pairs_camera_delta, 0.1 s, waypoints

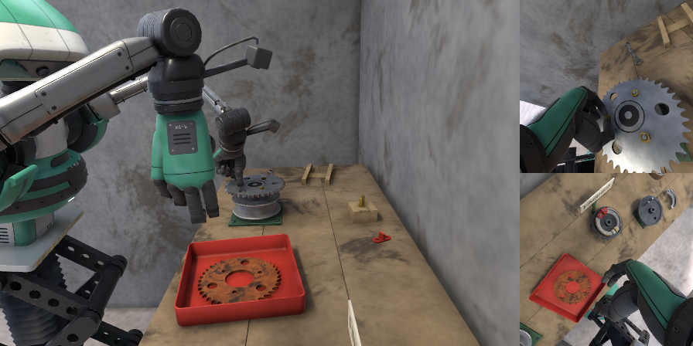R -78 30 523, 0 52 85, 11 85 -52, 39, tips 16 19 124, 24 74 125, 6 73 125, -10 40 66, -22 39 60. L -59 33 978, 7 94 33, 26 30 -92, 2, tips 17 -34 106, 18 -58 109, 7 -43 74, -10 -40 66, -22 -39 59. Base. Camera 1249, -7 -95 -32

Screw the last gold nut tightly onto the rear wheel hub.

R: position x=+0 y=+1 z=+0 rotation rx=-0.2 ry=-0.8 rz=-0.3 grip=-1 thumb thumb_x=+0 thumb_y=+0 thumb_z=+0 index index_x=+0 index_y=+0 index_z=+0 middle middle_x=+0 middle_y=+0 middle_z=+0 ring ring_x=+0 ring_y=+0 ring_z=-1 little little_x=+1 little_y=+0 little_z=+0 | L: position x=+0 y=+0 z=+0 rotation rx=+0.3 ry=+3.8 rz=+1.3 grip=-1 thumb thumb_x=+2 thumb_y=-14 thumb_z=-9 index index_x=+3 index_y=+15 index_z=-11 middle middle_x=+0 middle_y=+0 middle_z=-3 ring ring_x=+0 ring_y=+0 ring_z=-3 little little_x=+1 little_y=+0 little_z=-3 | base forward=+0 left=+0 turn_left=+0.0
